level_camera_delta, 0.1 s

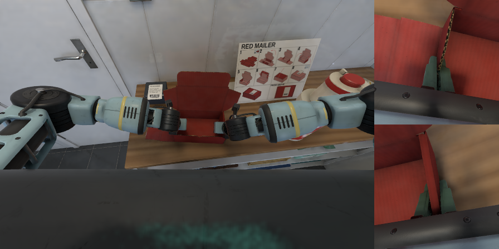R 172 530 323, 2 84 54, 100 0 -4, 13. L -56 534 334, 2 89 45, 100 0 -6, 2. Base. Head 0 57. Camera 553, 0 84 54, 100 0 0

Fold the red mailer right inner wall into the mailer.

R501493502504500499499 L498503499499500501498 B500500500
